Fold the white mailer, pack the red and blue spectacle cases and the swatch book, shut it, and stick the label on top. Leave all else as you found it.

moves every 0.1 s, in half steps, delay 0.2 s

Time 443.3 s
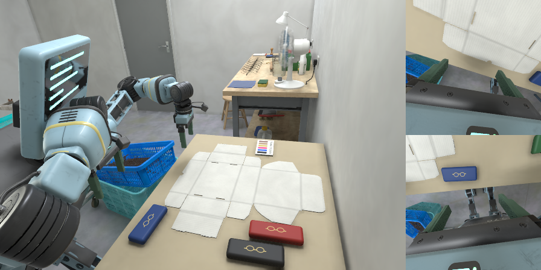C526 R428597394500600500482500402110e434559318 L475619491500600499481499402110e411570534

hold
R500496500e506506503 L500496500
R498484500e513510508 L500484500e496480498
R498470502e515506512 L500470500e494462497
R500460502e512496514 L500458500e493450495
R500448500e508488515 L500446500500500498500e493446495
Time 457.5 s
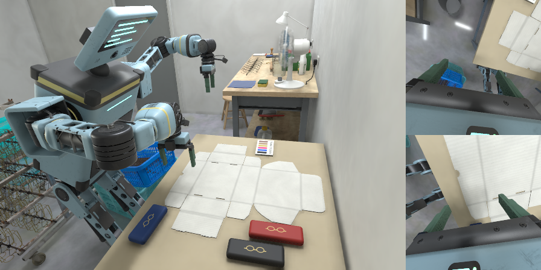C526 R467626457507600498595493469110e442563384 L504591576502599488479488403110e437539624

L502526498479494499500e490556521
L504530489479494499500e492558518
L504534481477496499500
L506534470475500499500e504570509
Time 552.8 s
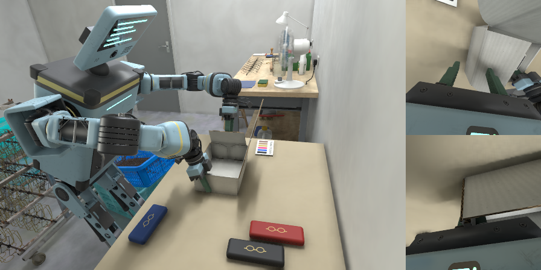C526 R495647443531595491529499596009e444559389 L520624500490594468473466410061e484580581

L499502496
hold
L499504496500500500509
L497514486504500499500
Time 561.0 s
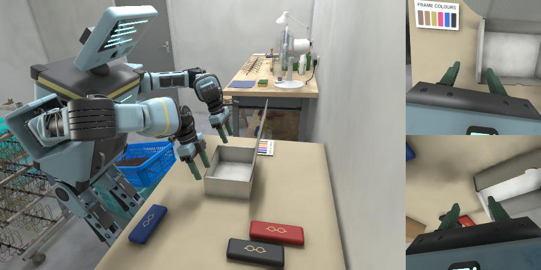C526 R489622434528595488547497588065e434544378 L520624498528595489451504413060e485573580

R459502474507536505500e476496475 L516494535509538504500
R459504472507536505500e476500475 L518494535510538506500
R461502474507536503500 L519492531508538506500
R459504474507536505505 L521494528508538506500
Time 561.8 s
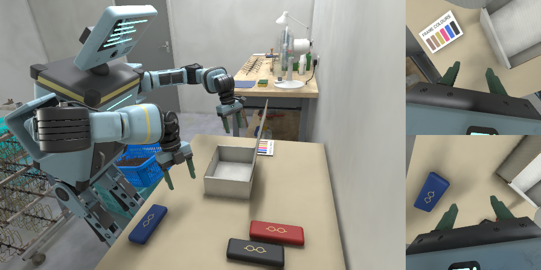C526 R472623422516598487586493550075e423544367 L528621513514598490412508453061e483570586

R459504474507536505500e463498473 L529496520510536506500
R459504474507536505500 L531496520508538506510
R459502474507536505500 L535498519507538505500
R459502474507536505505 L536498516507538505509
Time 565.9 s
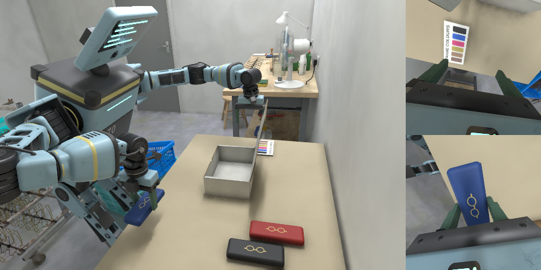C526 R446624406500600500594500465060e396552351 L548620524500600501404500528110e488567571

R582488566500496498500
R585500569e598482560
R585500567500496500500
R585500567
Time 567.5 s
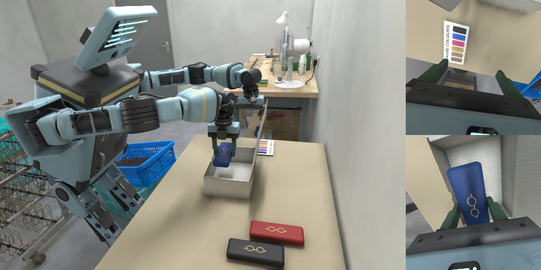C526 R515622463499600500597501475060e455559418 L548620524500600501404500528110e488567571

R501604496
R500578498e501540512
R500546500
R500518498
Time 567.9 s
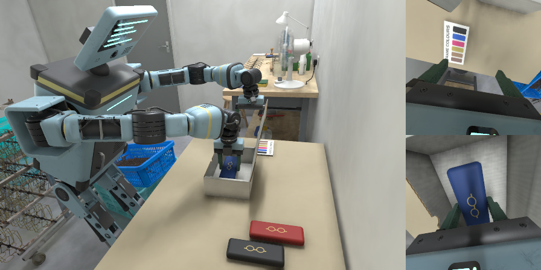C526 R516644463499600500597501475060e455571421 L548620524500600501404499528110e488567571

R498508498
hold
hold
R500500500
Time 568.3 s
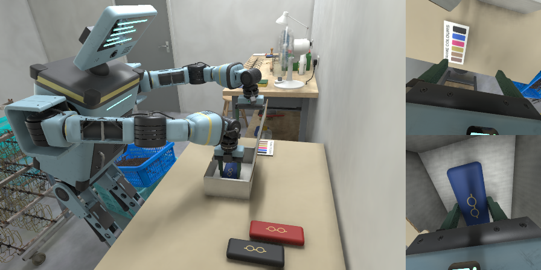C526 R517647463500600500597500475060e455572421 L548620524500600501404499528110e488567571

hold
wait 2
R500500500500500500513
hold
hold
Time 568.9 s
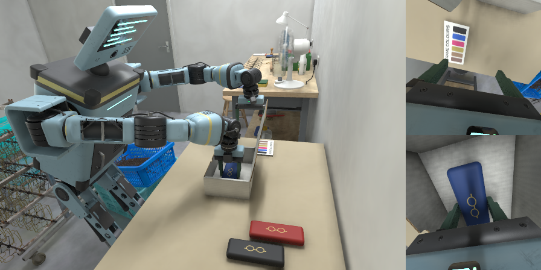C526 R517647463500600500597500475062e455572421 L548620524500600501404499528110e488567571

hold
R500488498
R500460498
R500434498
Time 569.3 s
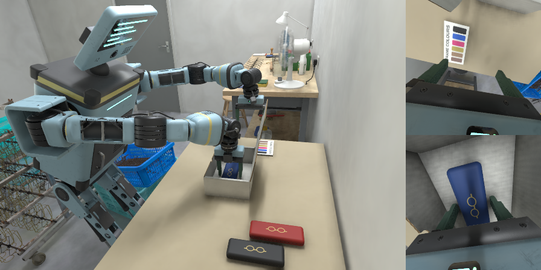C526 R517646463500600500597500475073e455571421 L548620524500600501404499528110e488567571

R500422498
R500420500e499450496
R500420500
R500432500
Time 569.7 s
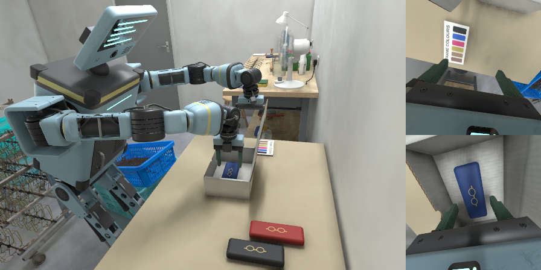C526 R517631463500600500597500475073e455562418 L548620524500600501404499528110e488567571

R500466500
hold
R500500500
hold
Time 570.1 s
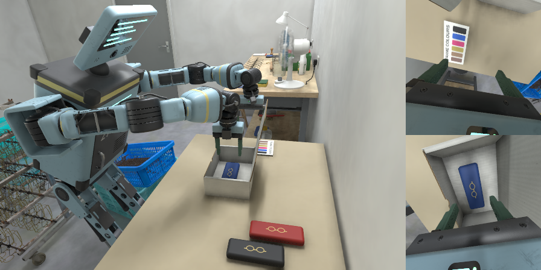C526 R516622463500600500597500475073e454557418 L548620524500600501404499528110e488567571

R498500490500506500500
R492498465500520498500
R485496442502534498500
R481496435502538498500e478478431
R481496435502538498500
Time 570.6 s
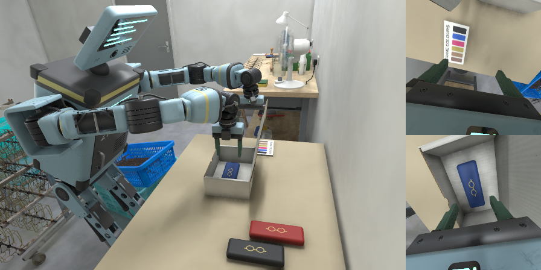C526 R515621458501600500594499466073e453556410 L548620524500600501404499528110e488566571

R482496436501538496500
R484496436501540496500
R482498436502538498500
R481498435502538498500
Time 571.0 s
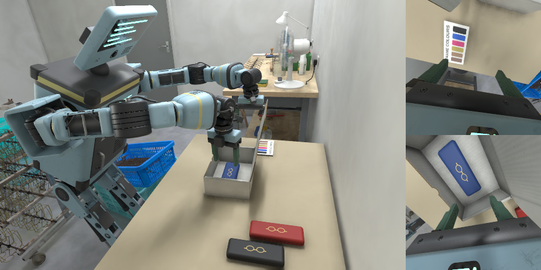C526 R511620444504600501580497440073e448552397 L548620524500600501404499528110e488567571

R483496434502538498500e468486450
R484494436503538497500e467484452
R482496438503538495500
R484500436502538498500
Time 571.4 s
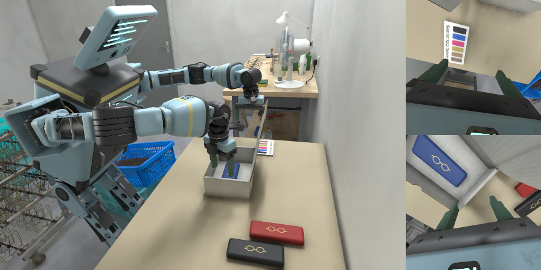C526 R508619430506600501559497419073e441550385 L548620524500600501404500528110e488566571

R490496437502538498500
R495500440502538498500
R501504442501538496500e481496478
R510504444499538496500
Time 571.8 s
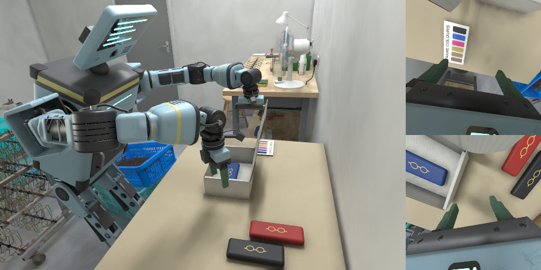C526 R505619416509600501533498406073e434550376 L548620524500600501404499528110e488566571

R518506445502538498500
R527510449502538498500
R534514451501538496500
R541514454501538496504
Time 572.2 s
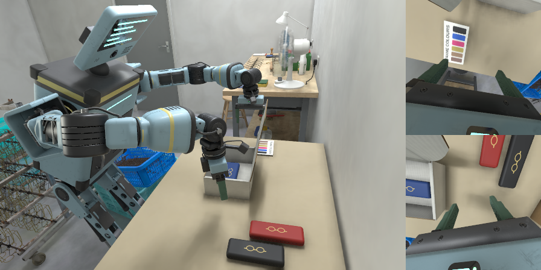C526 R507620404511599499505498400073e433551374 L548620524500600501404499528110e488566571

R543514453501538496500
R536512461499532496500
R520508479500516498500
R507502494
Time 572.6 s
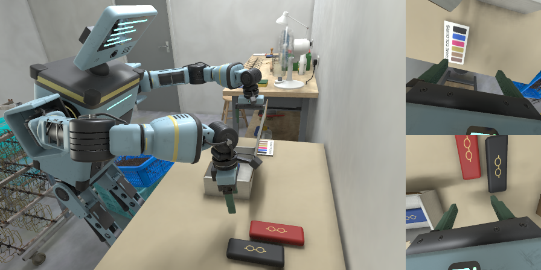C526 R516623394513599497476500403077e436555377 L548620524500600501404499528110e488567571

R500500500500500500500
hold
R500500500
hold
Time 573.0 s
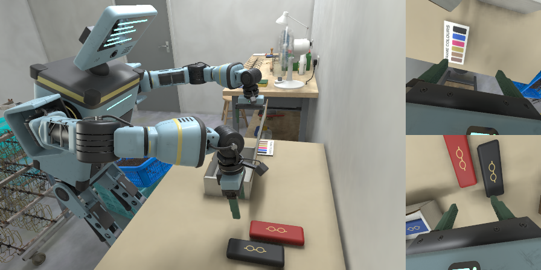C526 R518624392513599496472500404077e437555378 L548620524500600501404499528110e488567571

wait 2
B507497502
B520491505
B533486509
B538483510
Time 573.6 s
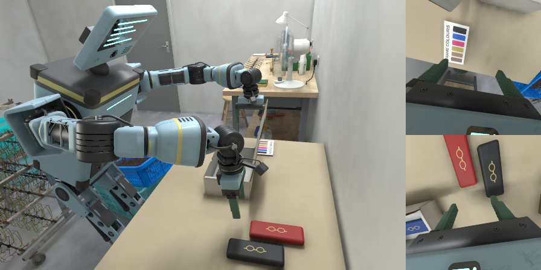C526 R519623392513599496473500404077e440555376 L549619524500600501404500528110e491566570

B534485509
B521491505
R493492505
hold
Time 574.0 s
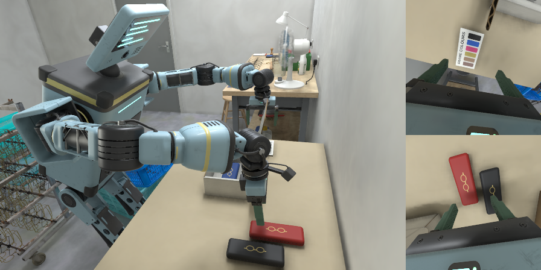C526 R536625384512599497475500403077e455555368 L562621517499600502403499525110e500567563

hold
hold
hold
hold
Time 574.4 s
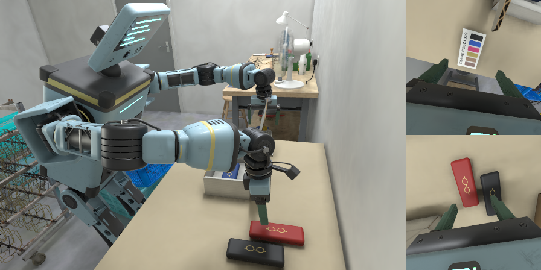C526 R535623385513599496476500403077e455555368 L561620518500600501403500525110e500566563

hold
L504536499500502500495
L509574496498502500490
L511592496498502500500
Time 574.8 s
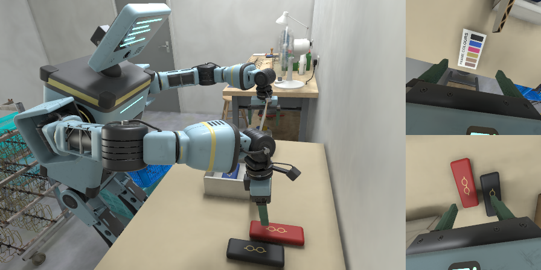C526 R535624385513599496476500403077e455555368 L562620517500600501403500525110e500568563

L512586498498502498496
L506588499
L502586500e499536486
L502566498
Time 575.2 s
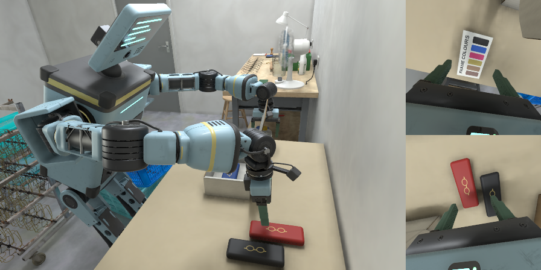C526 R535624385513599496476500403077e455555368 L564640517500600500404500527096e500578560

L502540500
L500518500
hold
hold
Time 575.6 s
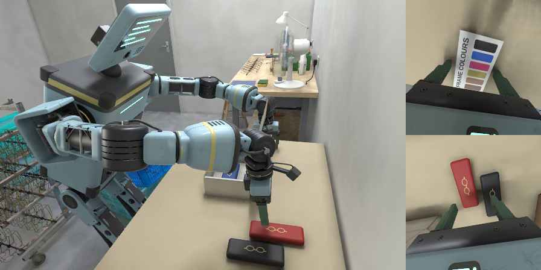C526 R535624385513599496476500403077e455555368 L564652517500600500404500527096e500582558

L500500500500502500478
hold
L500500500500500500500
hold
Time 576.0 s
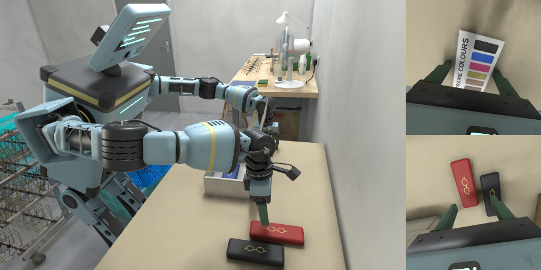C526 R535624385513599496476500403077e455555368 L564652517500600500404500528084e500582558

hold
L500500500500500500493
L500500500500500500504
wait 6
L498498502
hold
hold
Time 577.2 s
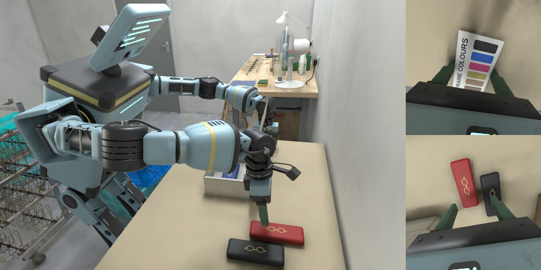C526 R535624385513599496476500403077e455555368 L564652517500600500404500528079e500582558

hold
L500454500
L498408500
L498384502
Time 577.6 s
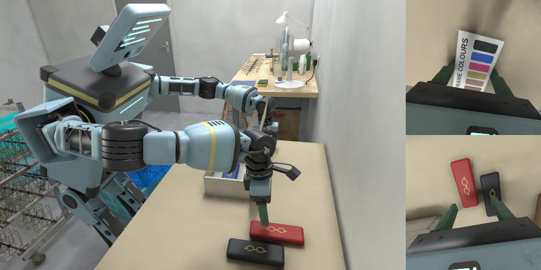C526 R536624385513599496476500403077e455555368 L564649517500600500404500527079e500580559

L491392504e499446518
L469408518e490452545
L443430533e476468574
L419462546500498500500e461486595
